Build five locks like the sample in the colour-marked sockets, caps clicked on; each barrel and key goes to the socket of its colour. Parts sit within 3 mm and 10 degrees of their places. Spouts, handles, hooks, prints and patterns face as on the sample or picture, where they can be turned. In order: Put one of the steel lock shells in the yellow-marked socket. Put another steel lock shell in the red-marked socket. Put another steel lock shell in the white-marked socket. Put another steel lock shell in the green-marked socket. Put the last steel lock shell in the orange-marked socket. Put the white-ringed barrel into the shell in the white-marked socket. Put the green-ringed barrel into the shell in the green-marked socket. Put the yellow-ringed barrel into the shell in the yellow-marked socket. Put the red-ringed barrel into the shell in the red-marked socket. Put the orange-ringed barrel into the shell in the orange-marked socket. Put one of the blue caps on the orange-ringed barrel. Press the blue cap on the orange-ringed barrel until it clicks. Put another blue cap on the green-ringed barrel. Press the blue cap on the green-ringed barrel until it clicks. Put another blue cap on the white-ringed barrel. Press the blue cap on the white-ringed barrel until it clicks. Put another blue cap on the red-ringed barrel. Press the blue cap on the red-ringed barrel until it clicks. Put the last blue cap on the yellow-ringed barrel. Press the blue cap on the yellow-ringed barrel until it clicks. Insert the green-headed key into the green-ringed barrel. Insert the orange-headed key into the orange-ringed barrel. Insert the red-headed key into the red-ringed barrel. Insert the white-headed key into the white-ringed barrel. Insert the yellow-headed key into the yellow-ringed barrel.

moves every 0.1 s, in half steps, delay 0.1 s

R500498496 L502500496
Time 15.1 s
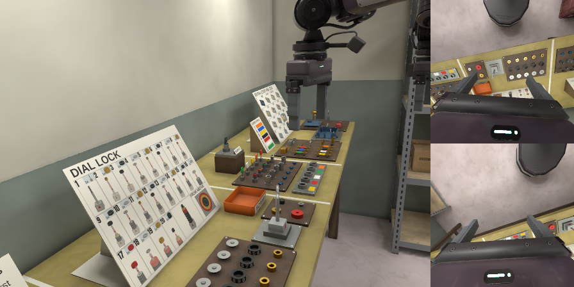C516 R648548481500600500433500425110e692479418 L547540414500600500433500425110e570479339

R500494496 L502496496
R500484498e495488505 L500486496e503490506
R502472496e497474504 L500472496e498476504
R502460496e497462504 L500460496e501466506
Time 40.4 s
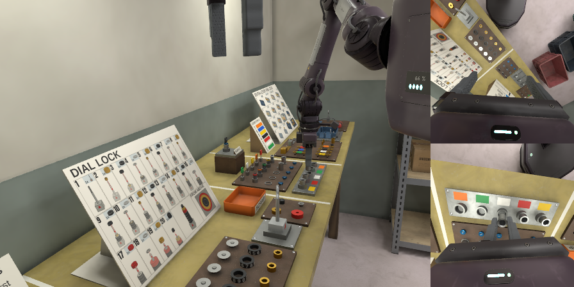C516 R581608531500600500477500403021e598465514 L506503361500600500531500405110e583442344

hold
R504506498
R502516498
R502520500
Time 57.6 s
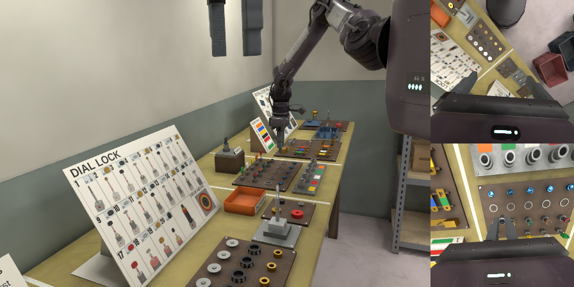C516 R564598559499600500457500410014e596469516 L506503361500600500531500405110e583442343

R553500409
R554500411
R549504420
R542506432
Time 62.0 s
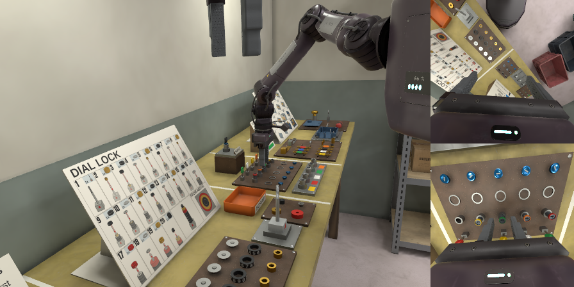C516 R542611550500600500457500410036e584484520 L506503361500600500531500405110e583442343

hold
hold
R502498500500500500464
hold
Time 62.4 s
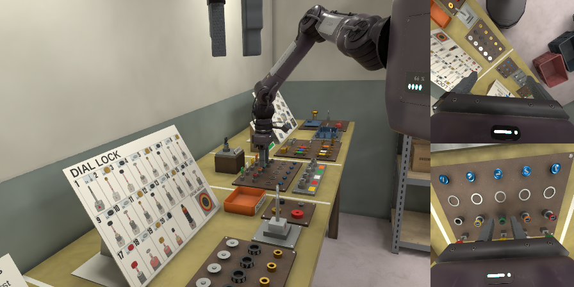C516 R542612550500600500457500410036e584484520 L506503361500600500531500405110e583442343

hold
hold
hold
hold
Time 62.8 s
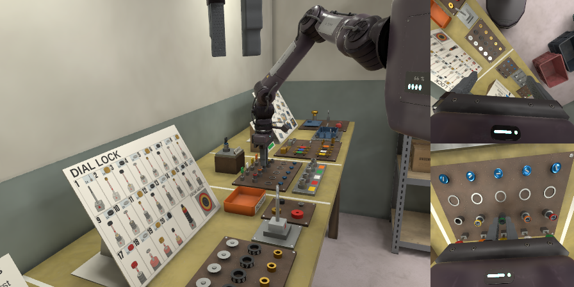C516 R542612550500600500457500410014e584484520 L506503361500600500531500405110e583442343

R502486498
R502464498
R512448497
R530444494
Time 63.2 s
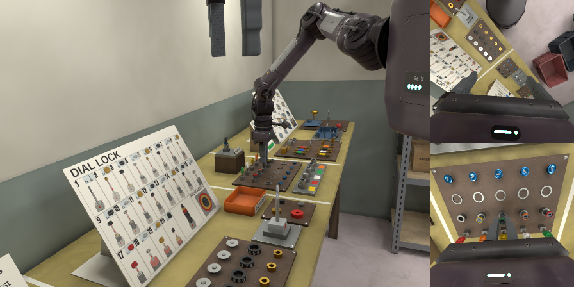C516 R543605550500600500457500410014e587480519 L506503361500600500531500405110e583442343

R551452492
R577470489
R593486485
R597494484
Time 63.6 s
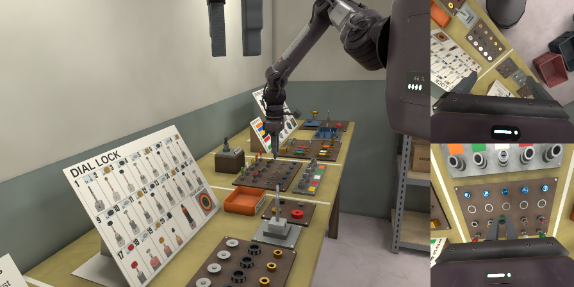C516 R558598548500600500457500410014e597470516 L506503361500600500531500405110e583442343

R597498486
R595500485
R587502486
R577506487
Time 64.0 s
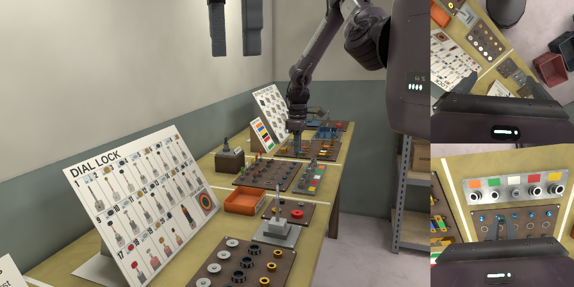C516 R578599545500600500457500410014e605464512 L506503361500600500531500405110e583442343

R557508491
R536510496
R518508498
R508504497
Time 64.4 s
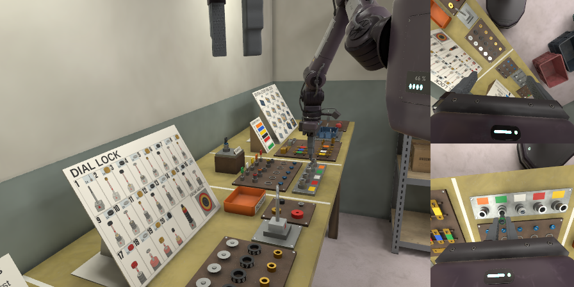C516 R587601544500600500457500410014e607464512 L506503361500600500531500405110e583442344

hold
R502498498
hold
R502504500
R502516500
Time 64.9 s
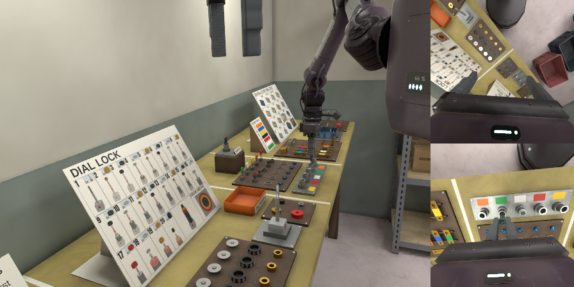C516 R587601544500600500457500410014e607465512 L506503361500600500531500405110e583442343

R502528498
R504534498
R502532500
R502524500
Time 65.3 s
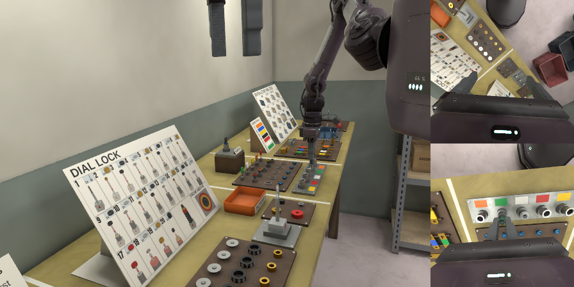C516 R587608544500600500457500410014e605470515 L506503361500600500531500405110e583442344

R504512498500500500522
R502502498
hold
hold
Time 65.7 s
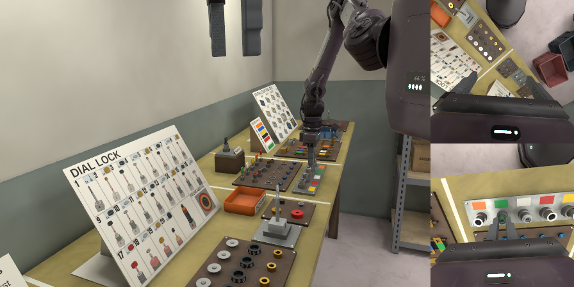C516 R587610544500600500457500410028e605471516 L506503361500600500531500405110e583442343

hold
hold
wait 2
R496484500
R487472506
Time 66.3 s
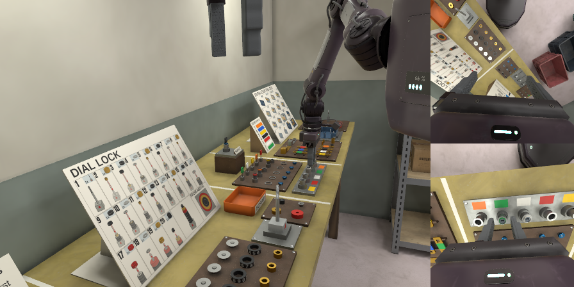C516 R587610544500600500457500410036e605471515 L506503361500600500531500405110e583442343

R462474521
R433484532
R418492540 L502500500
R414494543
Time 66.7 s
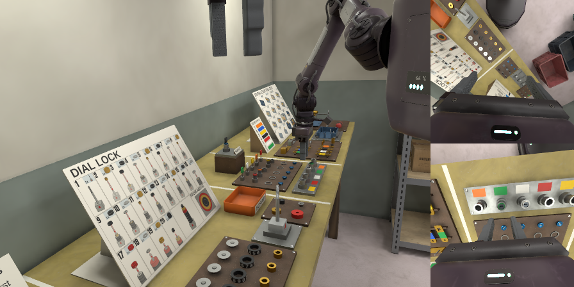C516 R576605549500600500457500410036e600472517 L507503361500600500531500405110e583442344

R414496543
R416496540
R426500535
R441506529
